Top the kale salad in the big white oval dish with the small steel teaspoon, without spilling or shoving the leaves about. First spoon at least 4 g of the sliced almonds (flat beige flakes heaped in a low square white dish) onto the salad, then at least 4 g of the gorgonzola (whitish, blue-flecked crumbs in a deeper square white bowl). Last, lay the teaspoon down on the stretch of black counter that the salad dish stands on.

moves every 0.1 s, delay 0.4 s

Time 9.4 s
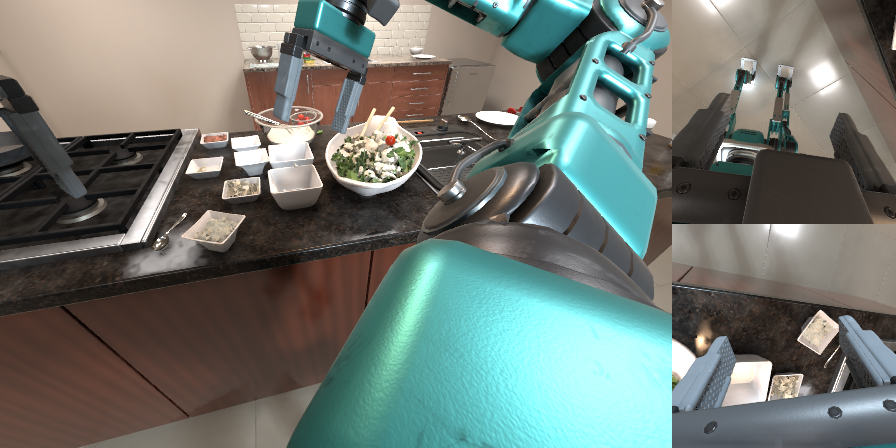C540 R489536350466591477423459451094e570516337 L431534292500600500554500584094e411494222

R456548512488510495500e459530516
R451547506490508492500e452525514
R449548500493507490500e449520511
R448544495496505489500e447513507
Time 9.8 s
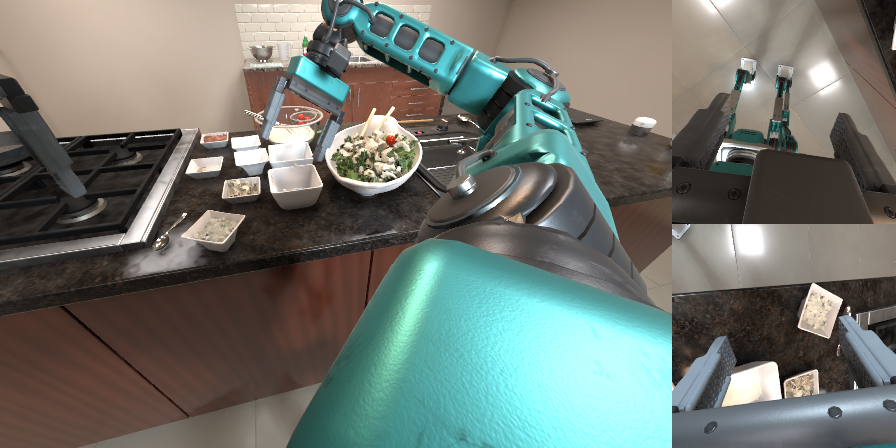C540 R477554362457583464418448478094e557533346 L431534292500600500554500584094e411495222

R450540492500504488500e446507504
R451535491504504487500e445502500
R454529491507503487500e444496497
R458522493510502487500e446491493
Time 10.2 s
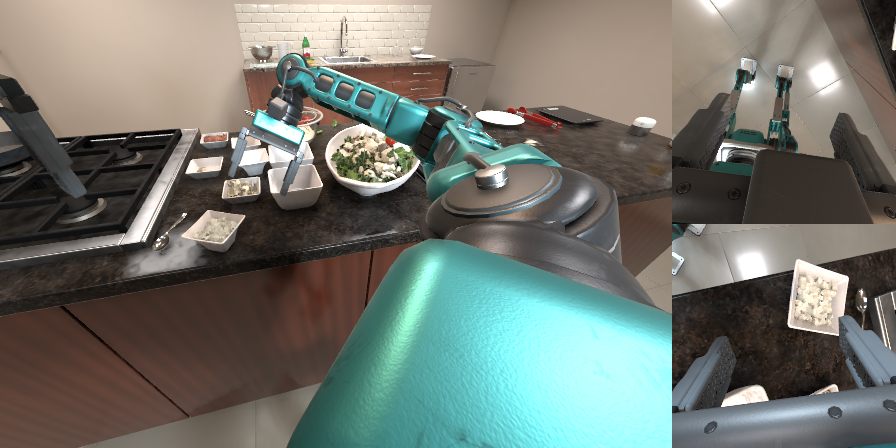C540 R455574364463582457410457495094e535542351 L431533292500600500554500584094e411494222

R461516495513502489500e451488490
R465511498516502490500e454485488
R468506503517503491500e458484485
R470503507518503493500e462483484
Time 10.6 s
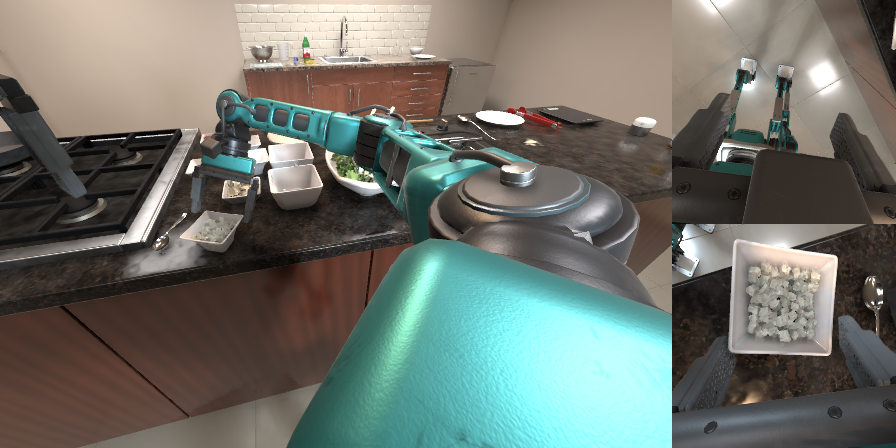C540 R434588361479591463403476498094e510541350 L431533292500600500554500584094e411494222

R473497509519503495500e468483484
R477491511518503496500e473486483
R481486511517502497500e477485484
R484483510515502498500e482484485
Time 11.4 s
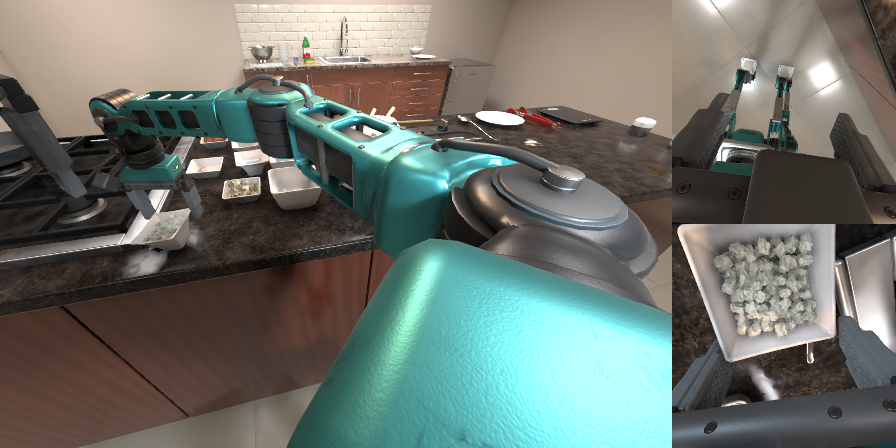C540 R411586366500599512400500499094e480526337 L431534292500600500554500584094e412494222

hold
hold
hold
hold
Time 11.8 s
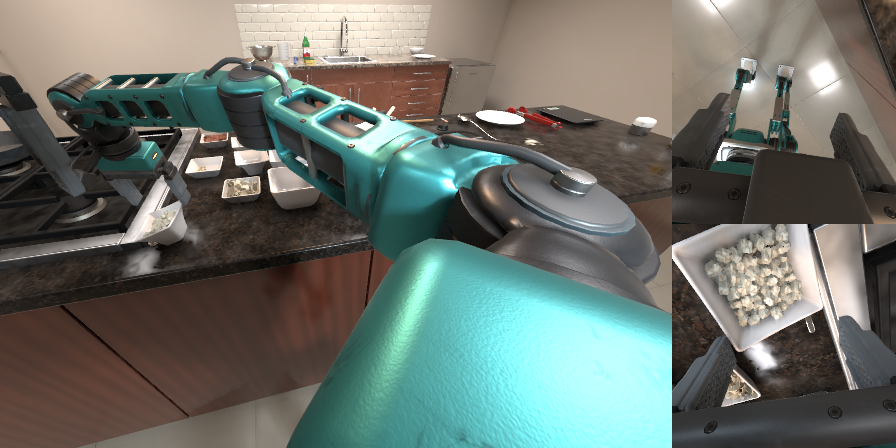C540 R406579369500597525400500501094e476523334 L431533292500600500554500584094e412494222

hold
R501502500
R501504500
R501505500500499500500
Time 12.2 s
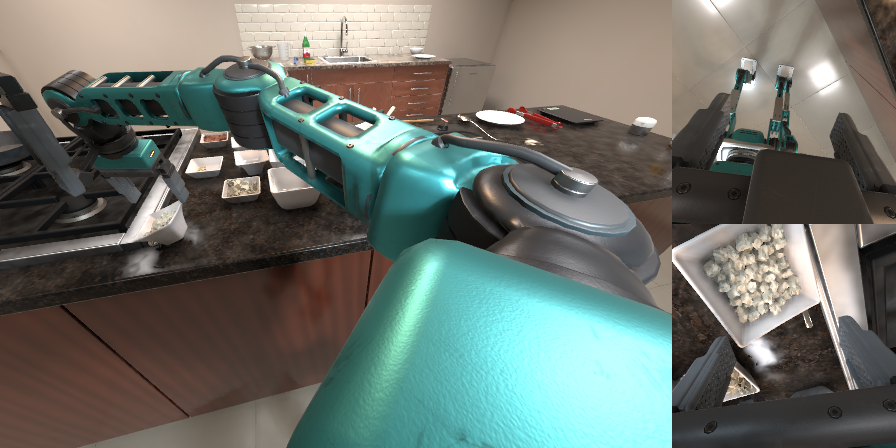C540 R406579369500597526400500501094e476523334 L431533292500600500554500584094e412494222

R501505499
R501504496500497500500
R501504494500496500500
R501503493500496500500
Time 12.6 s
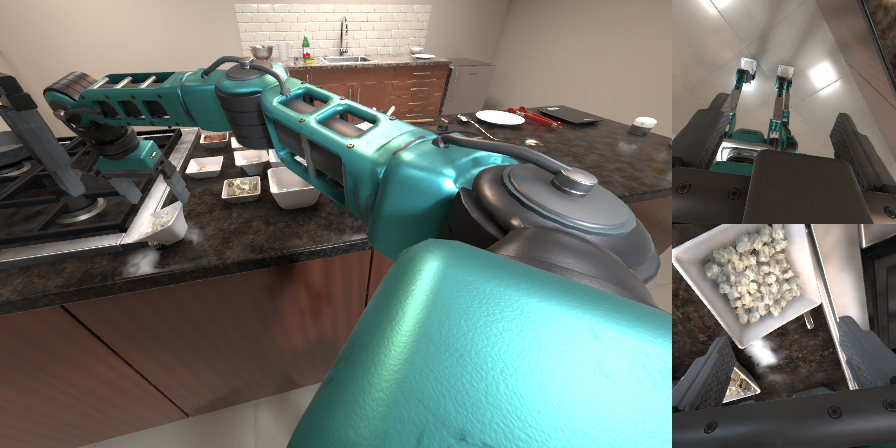C540 R406580369500597526400500501094e477523335 L431533292500600500554500584094e412494222

R501503493500496500500
R501503493500495500500
R501503493500495500500
R501503494500496501500
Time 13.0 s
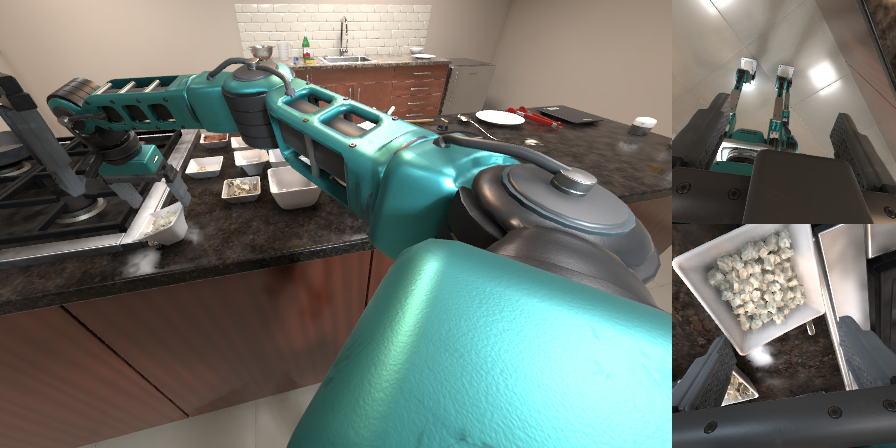C540 R407582368499597526400500497094e479524336 L431533292500600500554500584094e412494222

R501503494500497501500
R502503494499497500500
R502503494
R503503494500499500500
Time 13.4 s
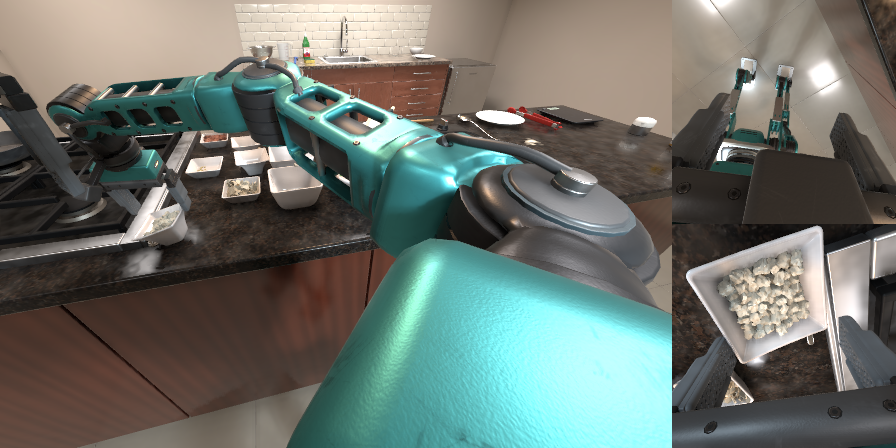C540 R408583365498596526401500489094e482523338 L431533292500600500554500584094e412494222

R504503494
R504503494
R503503495
hold
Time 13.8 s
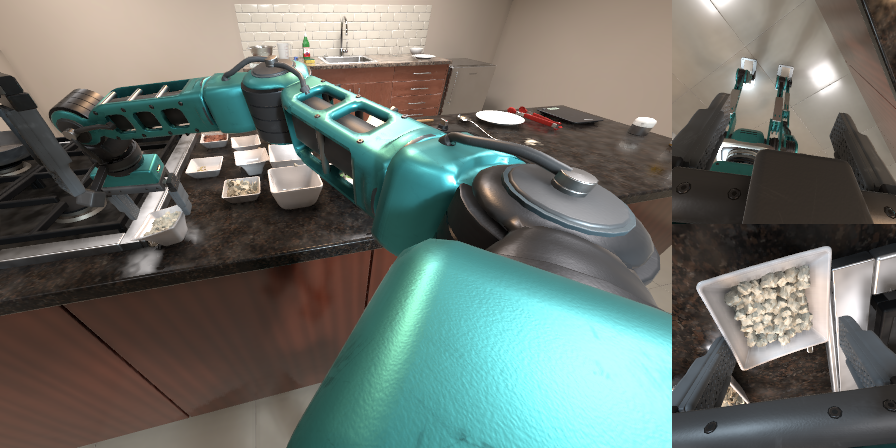C540 R408584362496597525401500486094e483523340 L431533292500600500554500584094e412494222

hold
hold
hold
R501500500499501503500
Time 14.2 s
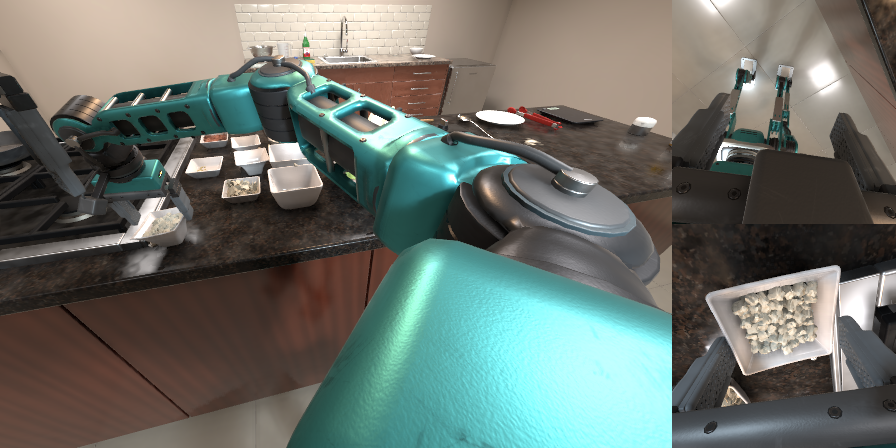C540 R410585360496597526401500485094e485523341 L431533292500600500554500584094e412494222

R502500500498502506500
R502499500497502507500
R501499500497502506500
R501500500497503506500
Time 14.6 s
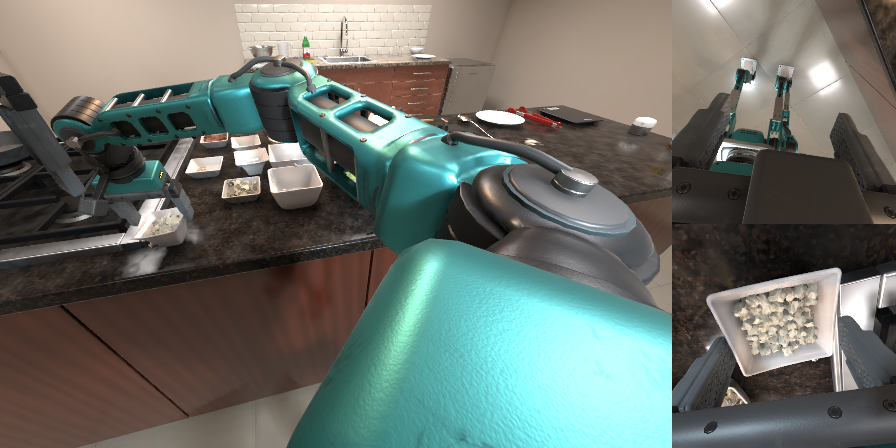C540 R410585360496597526401500486094e486524341 L431533292500600500554500584094e412494222

R502500500497503506500
R502500500497501506500
R502499500497500506500
R502499499497499506500
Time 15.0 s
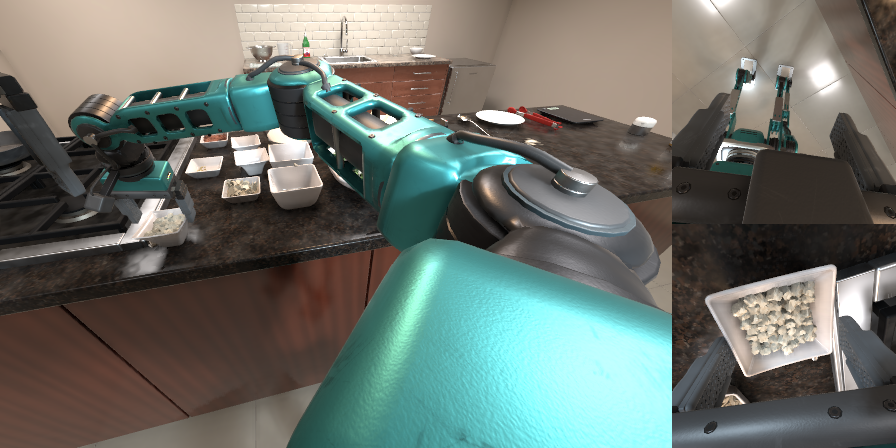C540 R411585360487597522401489489094e492524344 L431533292500600500554500584094e412494222

R502499499496499506500
R503500499496499506500
R503500500497499506494e513498505
R504500500496499506500
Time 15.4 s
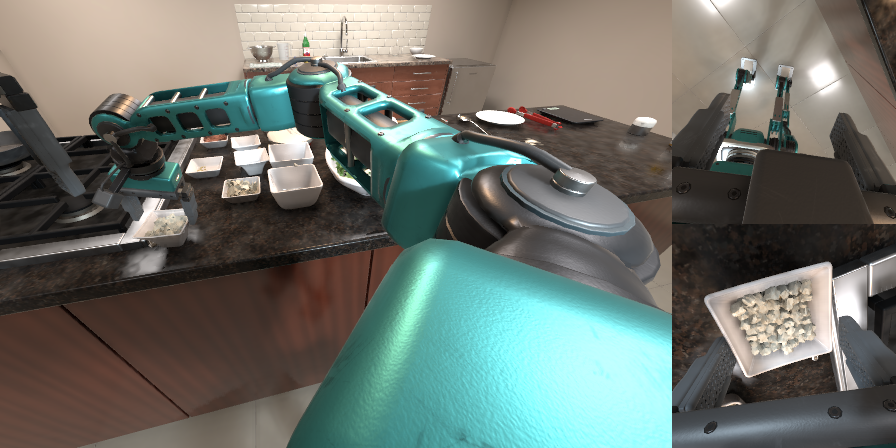C540 R412585360478596518403479492094e498525347 L431533292500600500554500584094e412494222

R506501499496499507491
R507503499496499507500
R507501500496499507494
R507500500496499507500
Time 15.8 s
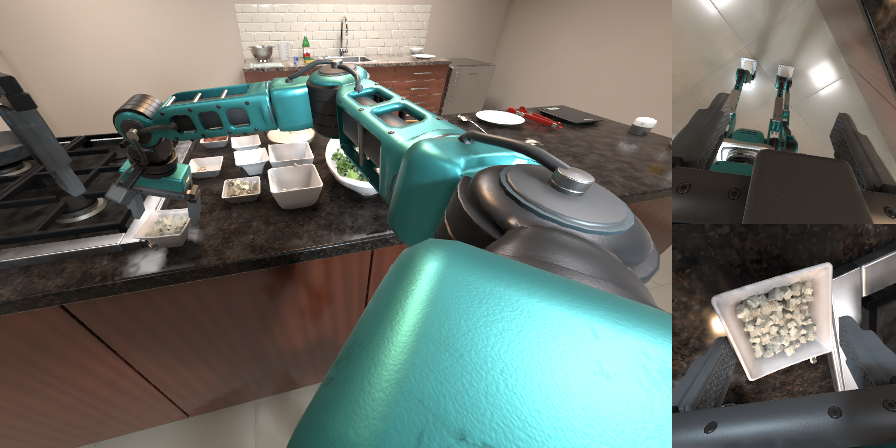C540 R413585359469594513405470491088e504525349 L431533292500600500554500584094e412494222

R507501499496498507492
R505502499497498505500
R503502500498499504492
R503503500498499503500
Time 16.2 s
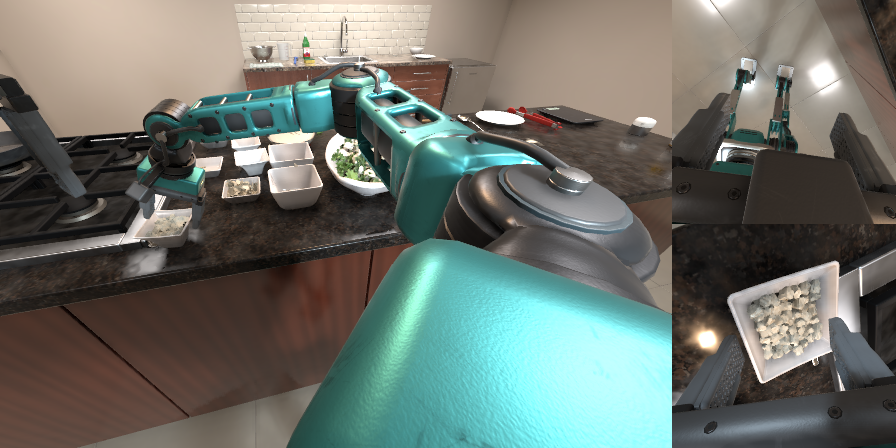C540 R416585359459591507409459492076e513528351 L431533292500600500554500584094e412494222

R503503500498499503491
R503503500498500503500
R503503499498500503491
R504503499498499503500
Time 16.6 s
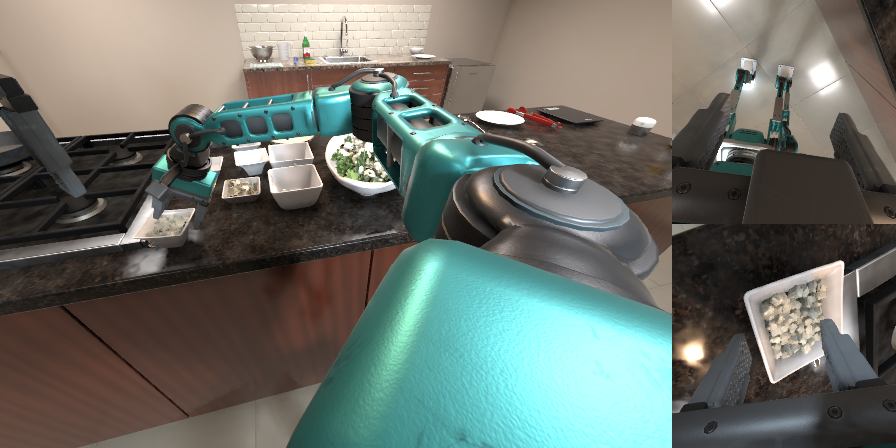C540 R418586359452588502413452492060e518530352 L431533292500600500554500584094e412494222

R504503500498499503492
R503503500498499503500
R503503500498499504492
R503503500498499504500
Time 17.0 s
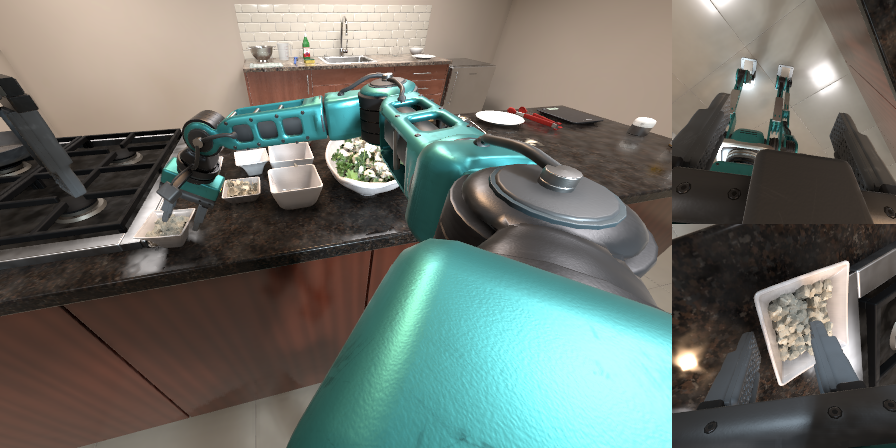C540 R419588358448585499415448493042e521531353 L431533292500600500554500584094e411494222

R503502499499499503500
hold
R500501500
hold
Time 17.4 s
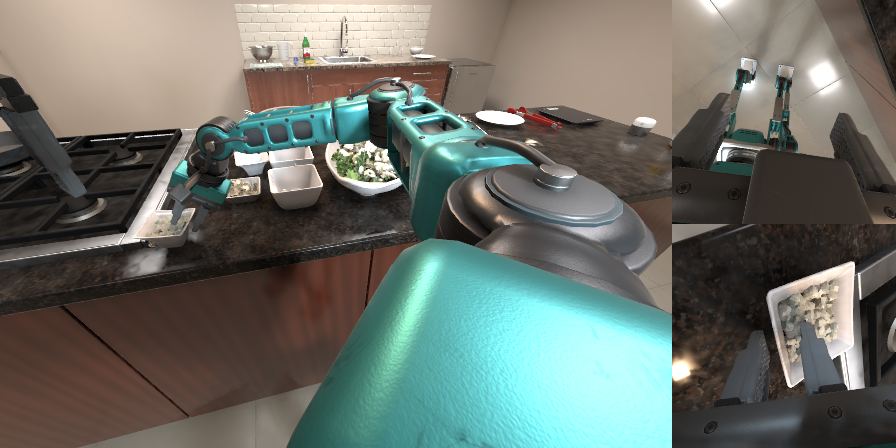C540 R421589358443582496418443493027e525533353 L431533292500600500554500584094e411494222

R500500500499500500500
R500500500
hold
hold
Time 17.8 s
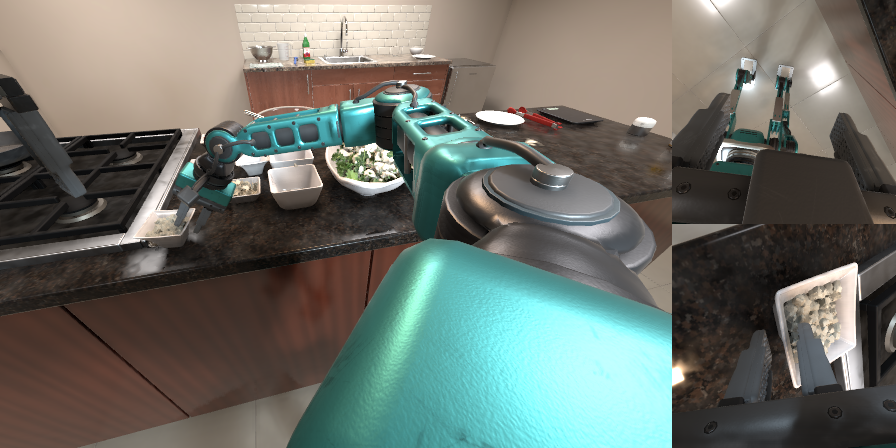C540 R421589358442581495419441493027e526533353 L431533292500600500554500584094e412494222

hold
R499500499500500500474
hold
hold
hold
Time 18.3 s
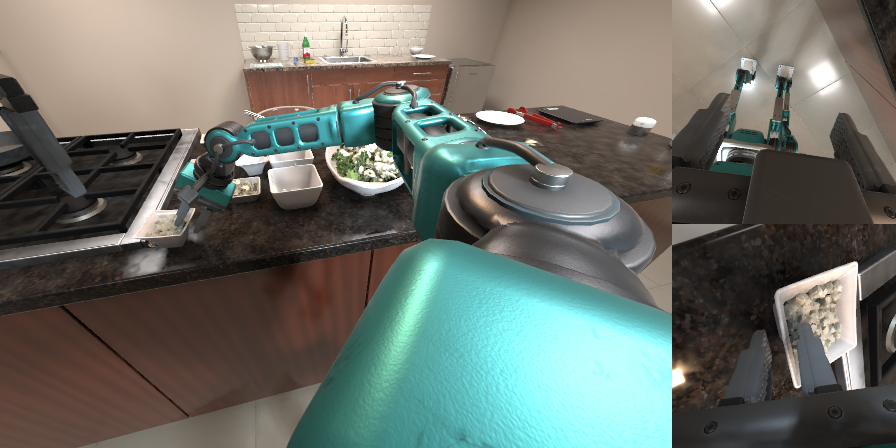C540 R421589358441581495419441493027e526533353 L431533292500600500554500584094e411494222

hold
hold
hold
R500496501
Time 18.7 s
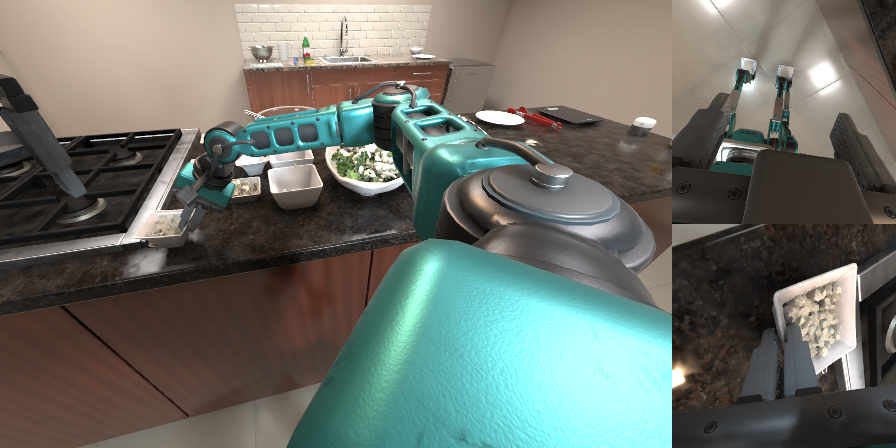C540 R421589358442581495419441493003e525533353 L431533292500600500554500584094e411494222

R502493501
R506491499500501501500
R511493498500503501500
R516495497500505501500
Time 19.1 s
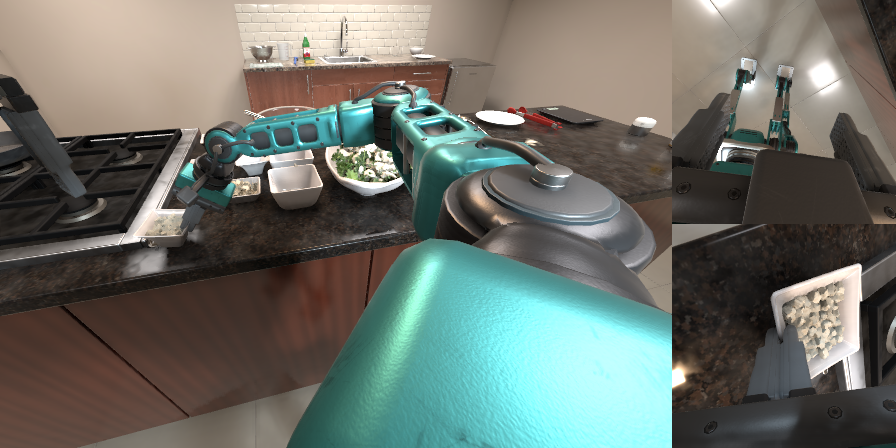C540 R421589358442581495419442493003e525533353 L431533292500600500554500584094e412494222

R519497496500507500500
R520499495500508500500
R521499495500508501500
R521499495500508501500
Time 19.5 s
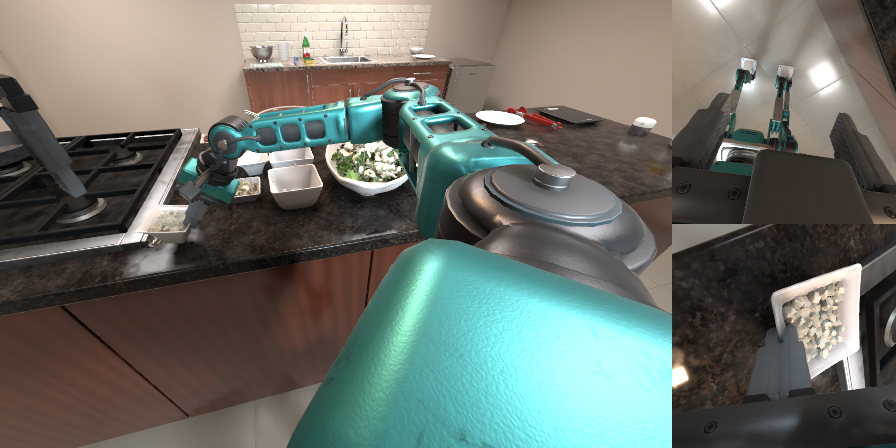C540 R426587357441581497419441497003e531532352 L431533292500600500554500584094e412494222

R521500495500508500500
R521500495500507500500
R522500495500507500500
R521499495499508500500
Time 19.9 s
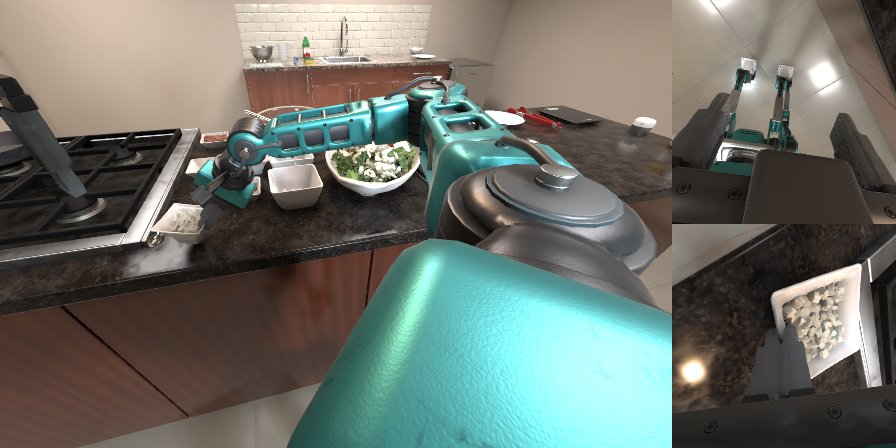C540 R435586355441581505420441507003e540531351 L431533292500600500554500584094e411494222

R519499496500507500500
R512499498500504500500
hold
hold
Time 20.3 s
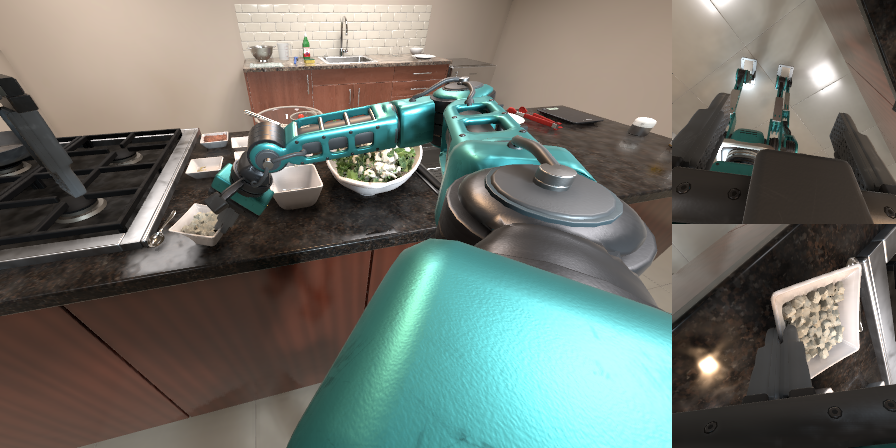C540 R444586352442581512421441516003e548531349 L431533292500600500554500584094e411494222

hold
hold
hold
hold
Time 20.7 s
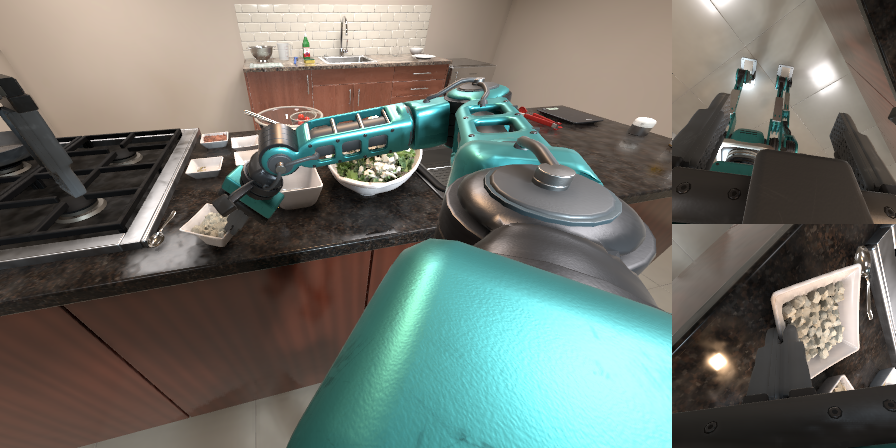C540 R447586352443581514421442519003e551531348 L431533292500600500554500584094e412494222

R500504500500500498500
R501508499499500495500
R501507499499500496500
R500505500500500498523
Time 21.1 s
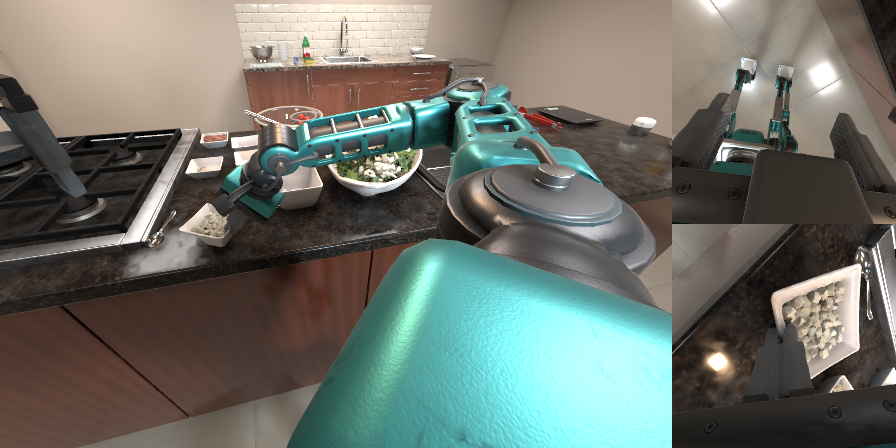C540 R447586352443581514421442519003e551531348 L431533292500600500554500584094e412494222

hold
hold
hold
hold
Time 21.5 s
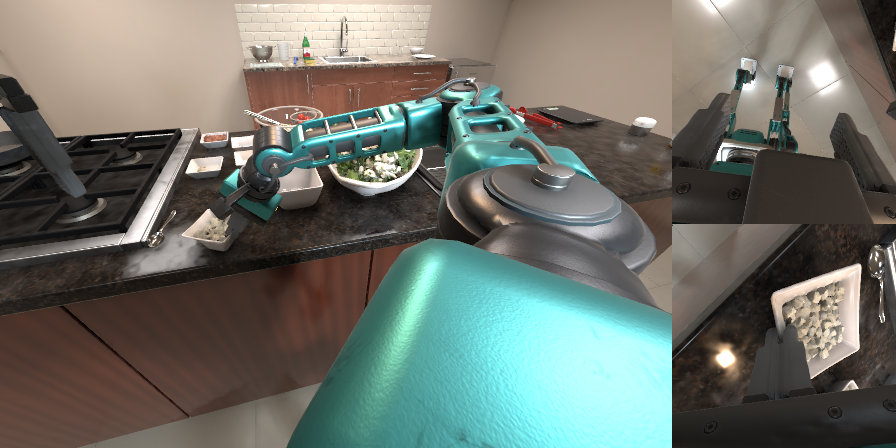C540 R447589352448584513418446520003e548531349 L431533292500600500554500584094e411494222

hold
hold
hold
hold
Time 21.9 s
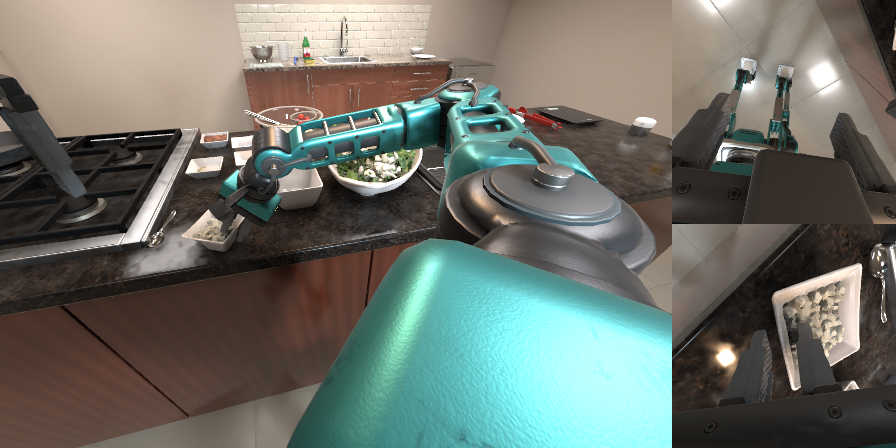C540 R447590352448584513418446520026e548532349 L431533292500600500554500584094e411494222

hold
R504494499
R508487498
R509480498
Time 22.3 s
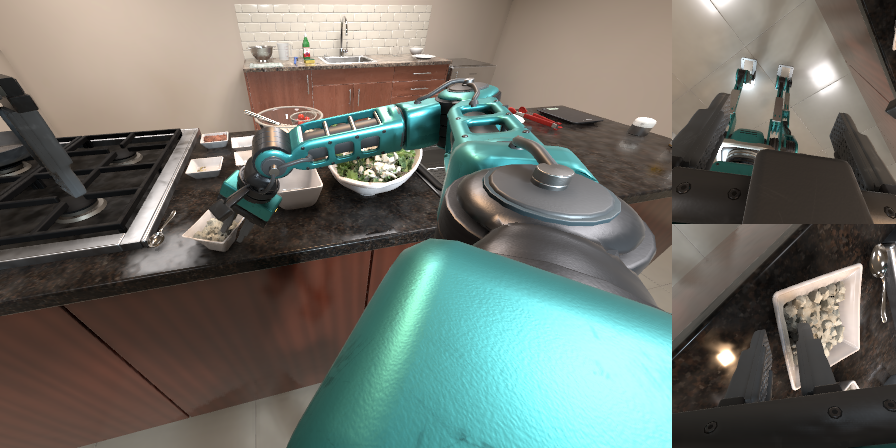C540 R447590352448584513418446520026e548532349 L431533292500600500554500584094e411494222

R506476499500500499500
R493477502502498496500
R478481506504496492500
R465488510505494489500e448489511 Le500500500
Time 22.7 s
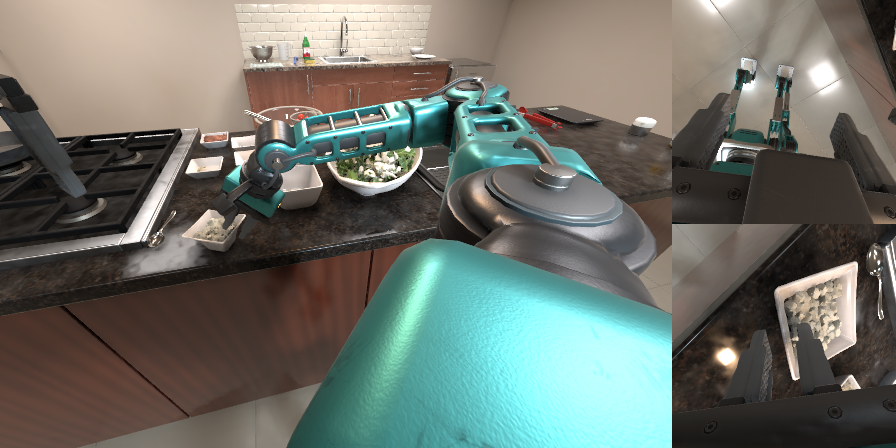C540 R450584351448584513418446520026e552531348 L431533292500600500554500584094e411494222

R459495512507493487500e438487508
R456498513508493486500
R456501513508493485500
R456503513508493486500
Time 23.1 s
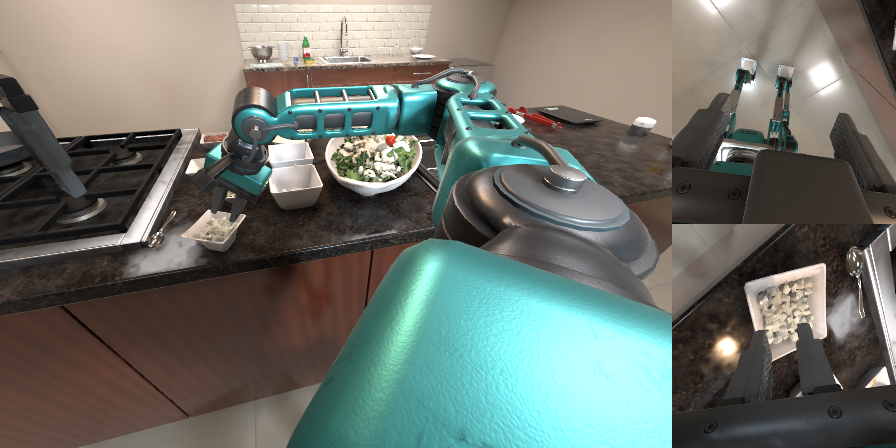C540 R442576354457589514412455513026e539528351 L431533292500600500554500584094e411494222

R456506513508493486500
R456508514508493486500
R458509514507493487500
R465509512506494489500
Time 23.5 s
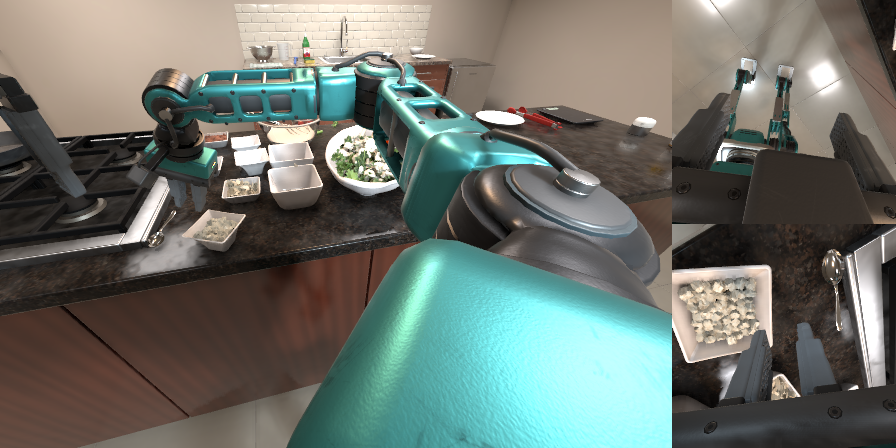C540 R423576360475595521403475498026e510524351 L431533292500600500554500584094e412494222

R474507509505496492500
R486504505504498496500
R496502502502499499500
R500501502
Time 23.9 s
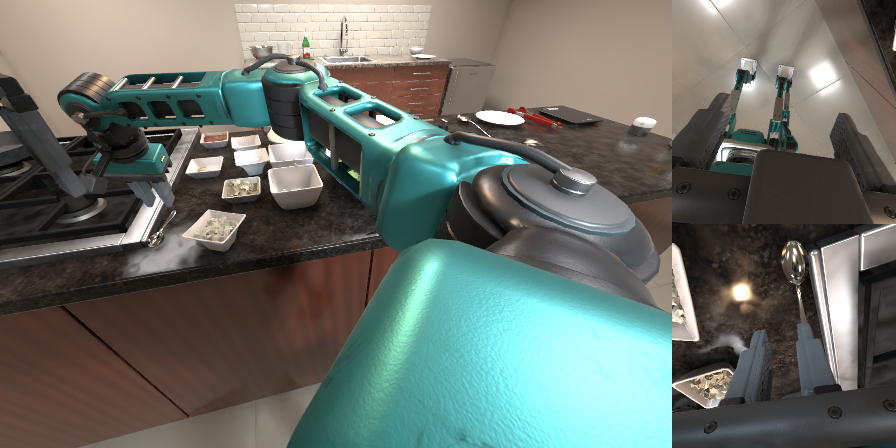C540 R405579366492596528401496487026e482524339 L431533292500600500554500584094e412494222

hold
hold
R499508506500500500492
R499516513
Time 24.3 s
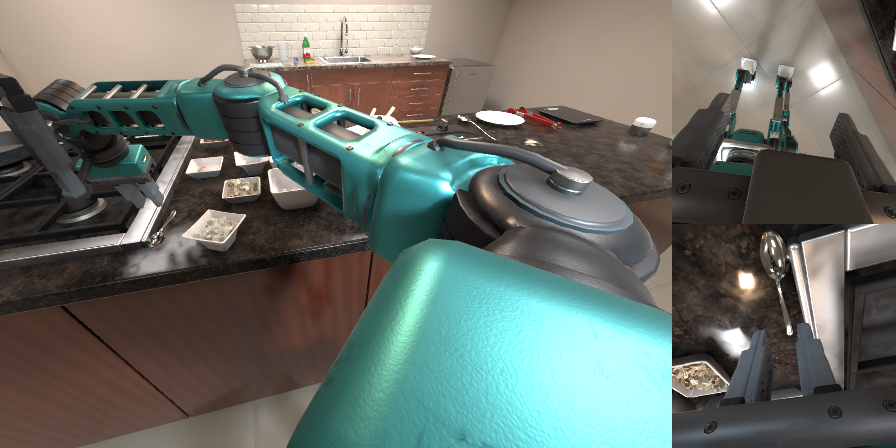C540 R402580367496595530401500485026e475525334 L431533292500600500554500584094e411494222

R498521516500499500500
R498520515
R498518509
R499515505
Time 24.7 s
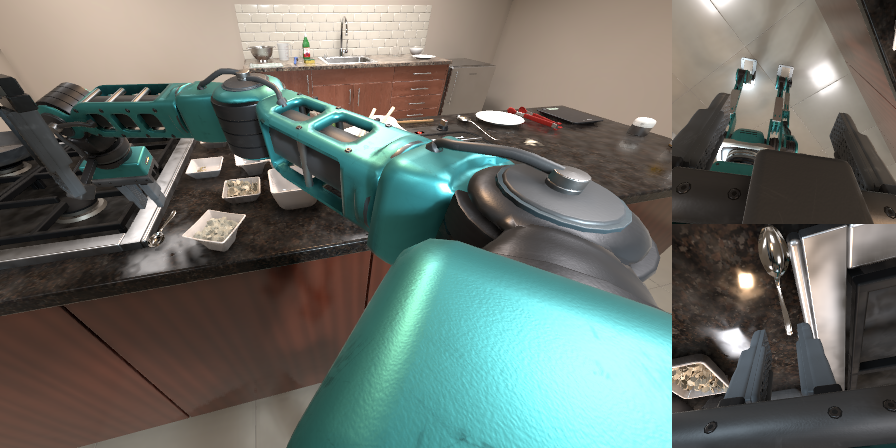C540 R401584370496595530401500485022e474528333 L430533292500600500554500584094e411494222

R500514502
R500514501
R500513500
R500510500
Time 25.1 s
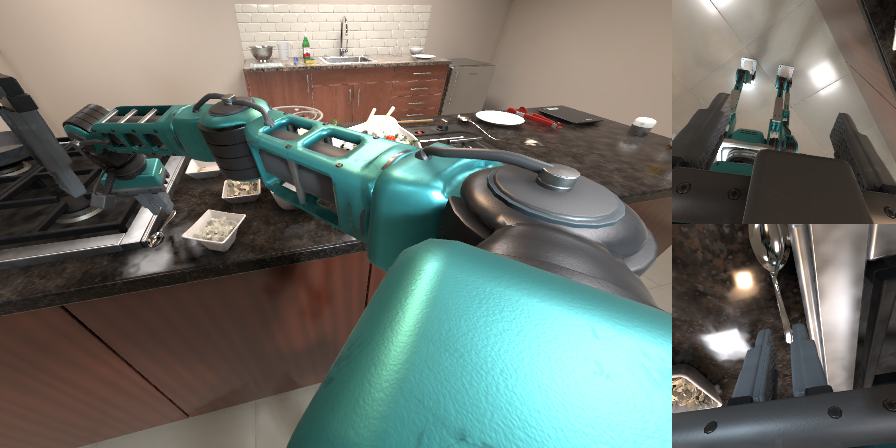C540 R401592375495595530401500484018e471533329 L431533292500600500554500584094e412494222

R500508500
R500507500
R500504500
hold
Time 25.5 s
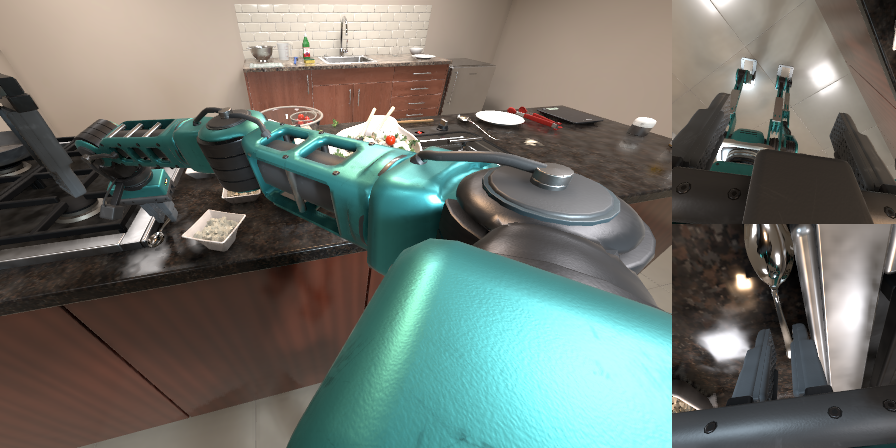C540 R401597375495595531401500484018e470535328 L431533292500600500554500584094e412494222

hold
R500502500
R500501500500500500482
R500500500
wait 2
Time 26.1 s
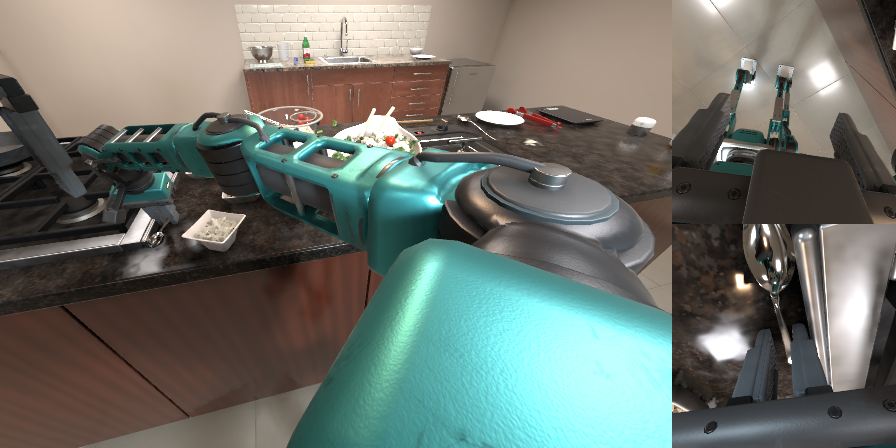C540 R401598375495595531401500484018e470536328 L431533292500600500554500584094e411494223

R500500500 L499500498
R501493500 L493499485
R502484500 L487498470
R505476498500503500500 L482497459
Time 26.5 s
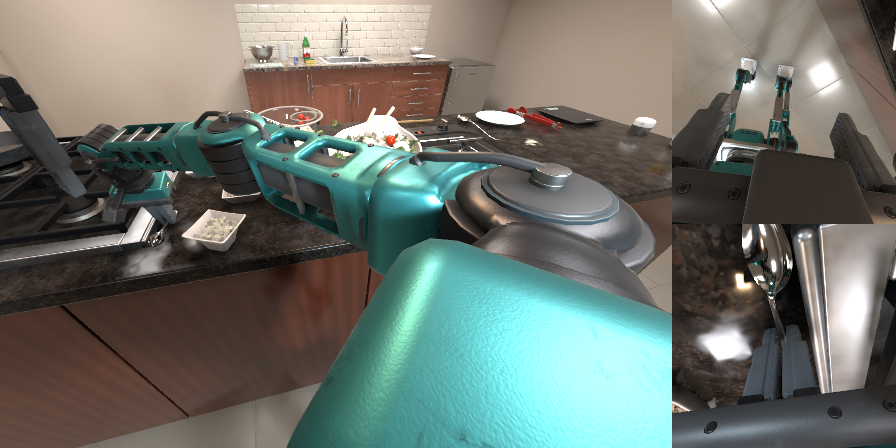C540 R401598375495595531401500484006e470536328 L431533292500600500554500584094e411494222

R509472497500507500500 L481497456
R516472495500515500500 L481498455
R523475493499523500500 L481498454e486502455
R525484493499528500500 L480497454e490501453
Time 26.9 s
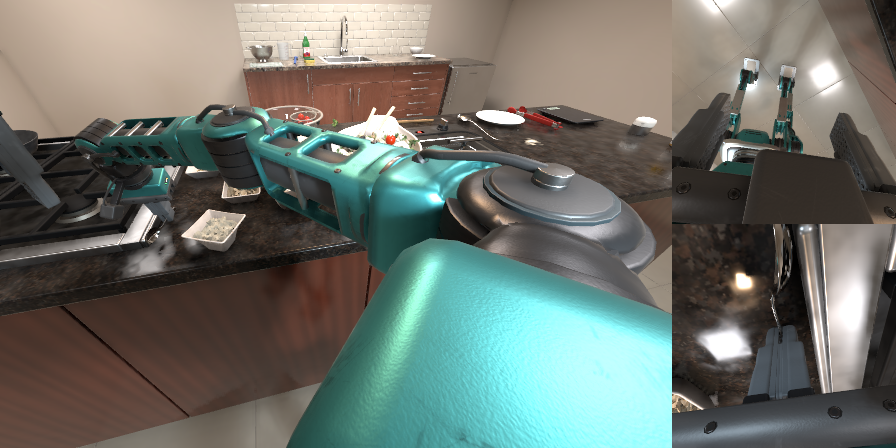C540 R402593375495595531401500485002e473532331 L426533283500600500554500584094e405494212

R525493493500530500500 L480497455e496496452
R525498492500531499500 L480497455e499498453
R524499490500531500500 L481497455e500505455
R522499487500531500500 L482498459e500509461
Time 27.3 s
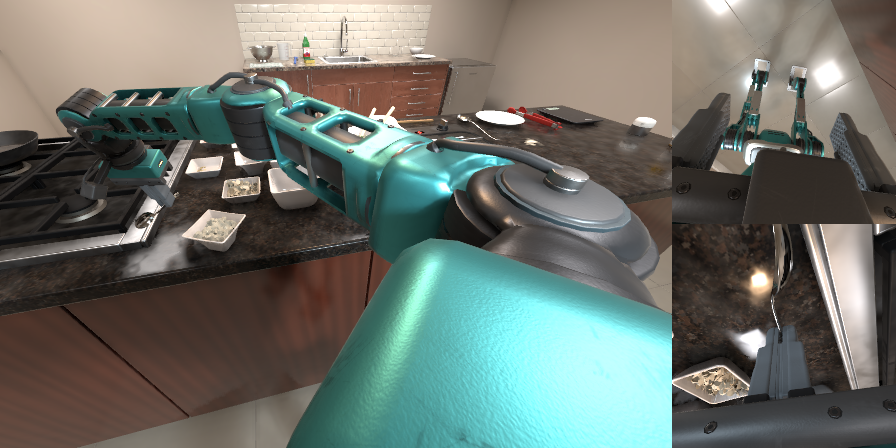C540 R409582372503595531401500511002e479526337 L417532263500600501554499584094e398496191

R521499486500531500500 L485498465e503505466
R519499487499531500500 L492498480e504500480
R517500487499531500500 L498499494
R515500487500531500500
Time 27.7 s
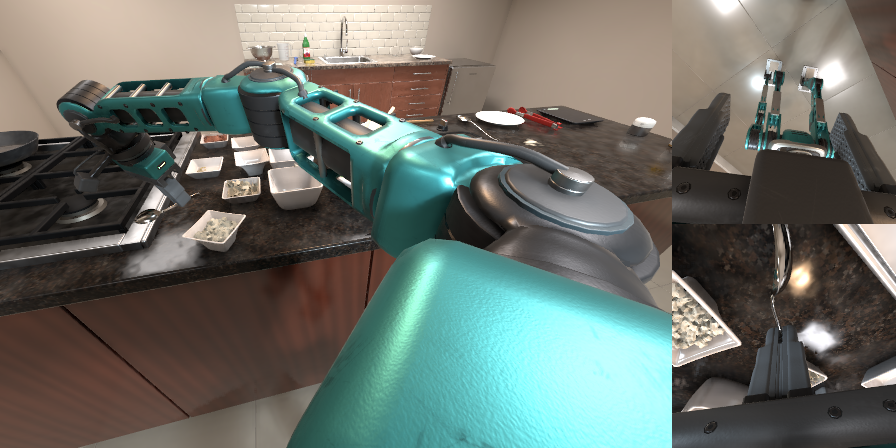C540 R420581368517595526416500555002e483525340 L408531243500600501554499584094e397497171

R512500488500531500500
R510499489500531500500
R507500490500531500500
R504501490500531500500
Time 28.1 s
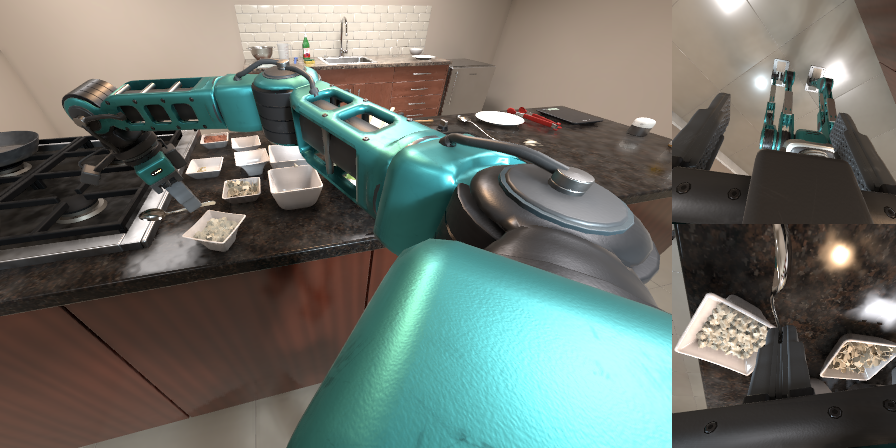C540 R428581362527595515451500587002e486525341 L405530236500600500554500584094e398497166

R501500490500531500500
R499500489500530500500e499500500
R497500489499530500500e499500500
R495500490500531500500e499502500
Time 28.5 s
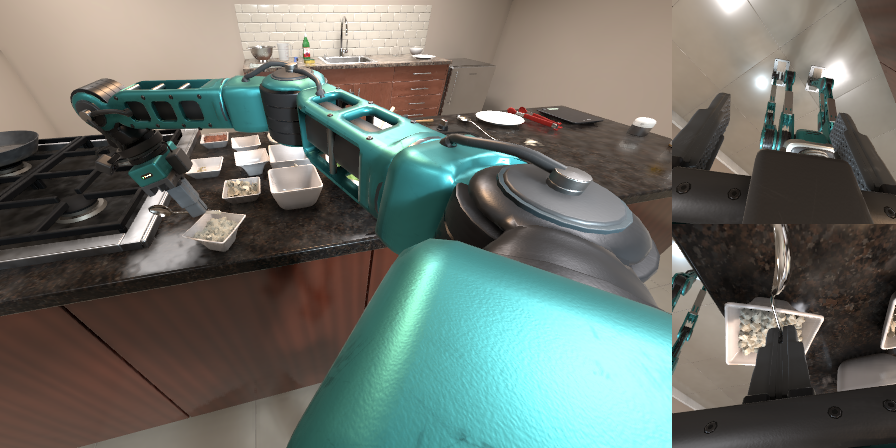C540 R432580357531595502496500600002e487526342 L405530236500600500554500584094e398497166

R494500491500531500500e500503501
R492500493500531500500e502501500
R491500494500531500500e500502501
R490500495500531500500e501504502
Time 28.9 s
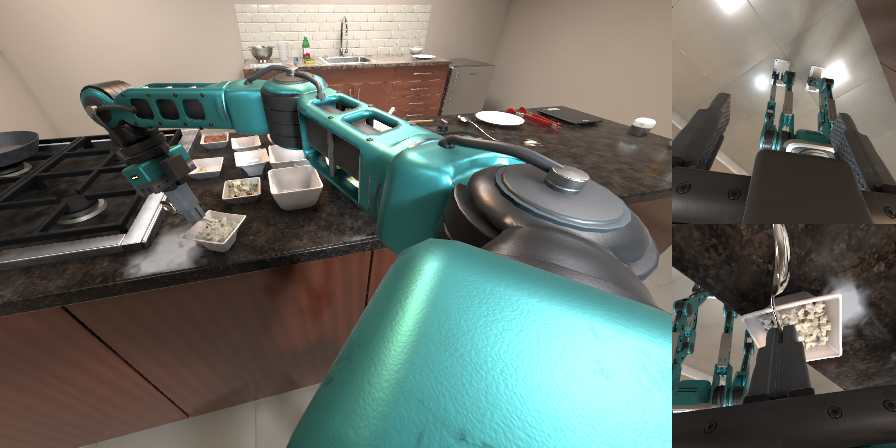C540 R431581352528595487541500591002e487528342 L405531236500600500554500584094e398498166

R489499497500531500500e502501501
R488501500500531500500
R486500502500530500500
R486500504500530500500
